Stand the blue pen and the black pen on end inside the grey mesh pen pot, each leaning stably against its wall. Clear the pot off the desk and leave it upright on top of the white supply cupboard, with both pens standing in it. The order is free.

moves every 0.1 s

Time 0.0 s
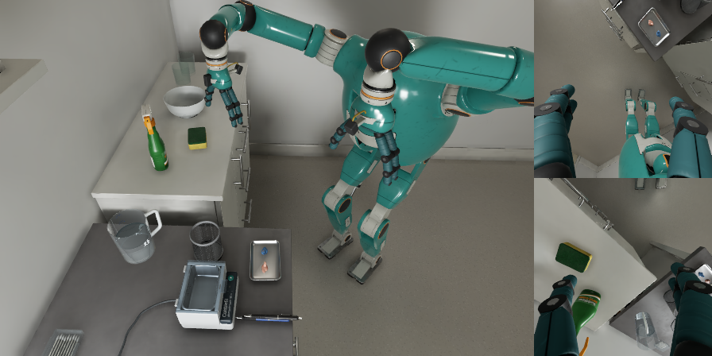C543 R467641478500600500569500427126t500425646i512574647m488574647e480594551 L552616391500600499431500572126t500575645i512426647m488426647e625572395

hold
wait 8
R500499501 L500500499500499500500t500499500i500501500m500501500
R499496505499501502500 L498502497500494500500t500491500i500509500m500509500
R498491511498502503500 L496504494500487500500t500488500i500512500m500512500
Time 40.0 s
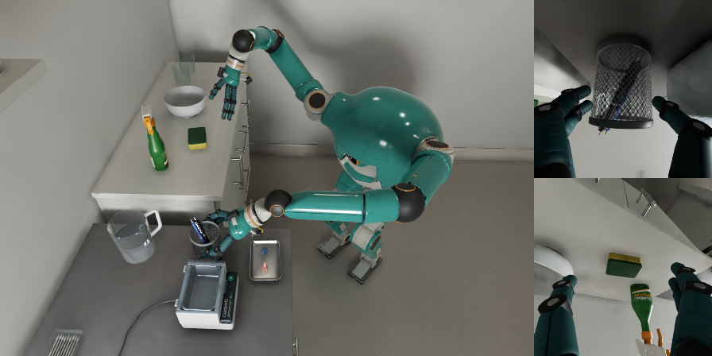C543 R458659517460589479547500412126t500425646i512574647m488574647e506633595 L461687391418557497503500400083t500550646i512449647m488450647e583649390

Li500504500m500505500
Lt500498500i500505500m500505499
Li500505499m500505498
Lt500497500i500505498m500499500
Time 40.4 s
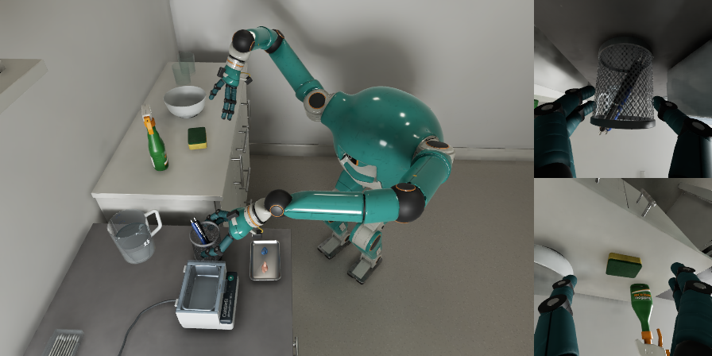C543 R458659517460589479547500412126t500425646i512574647m488574647e506633595 L461687392418557497503500400076t500549645i512455647m488455646e583649390

Lt500496500i500505495m500498501
Lt500499500i500501500m500502500
Lt500494500i500505501m500509499
Lt500488500i500510502m500513499
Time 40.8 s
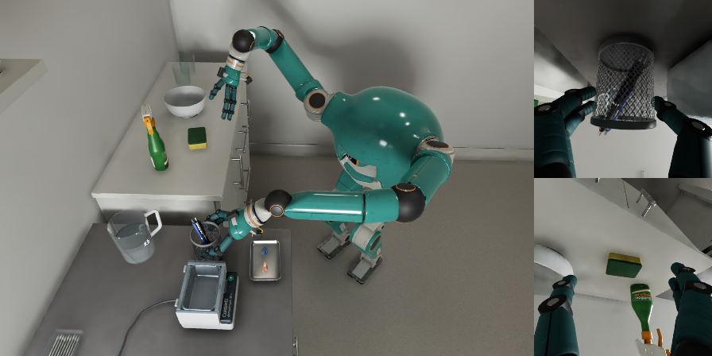C543 R458659517460589479547500412126t500425646i512574647m488574647e506633595 L461687392418557497503500400074t500548645i512457645m488456646e583649390

Lt500484499i500513500m500514499
Lt500484499m500512499
Lt500483498i500512497m500513496
hold
hold
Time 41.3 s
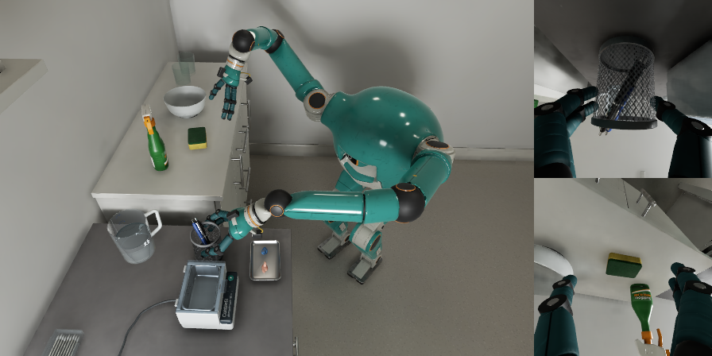C543 R458659517460589479547500412126t500425646i512574647m488574647e506633595 L461687391418557497503500400072t500547645i512458645m488458644e583649390

L499493501m500512498
L499484501
L499472502
L499465505
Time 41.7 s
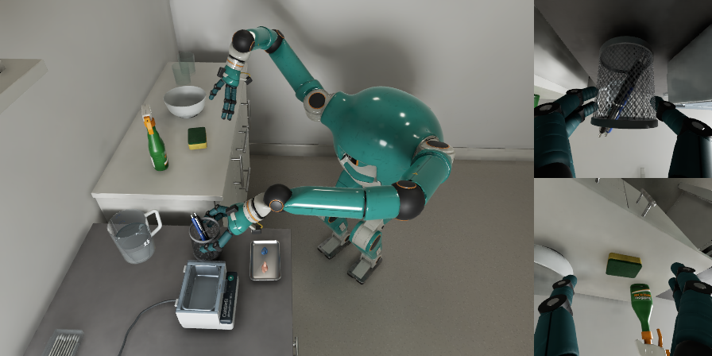C543 R458659517460589479547500412126t500425646i512574647m488574647e506633595 L461681392418557497503500400072t500547645i512458644m488458644e583647391

L497460515501501500500
L494460526500502500500
L492470538500503500500
L490480547
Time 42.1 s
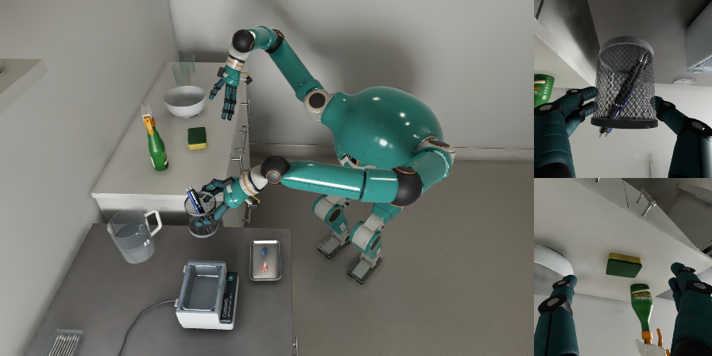C543 R458659517460589479547500412126t500425646i512574647m488574647e506633595 L458665403418557500501500400072t500547645i512458644m488458644e580640396

L489489551500502500500
L489494552500503500500e485487523
L488497553
L488499553500502501500
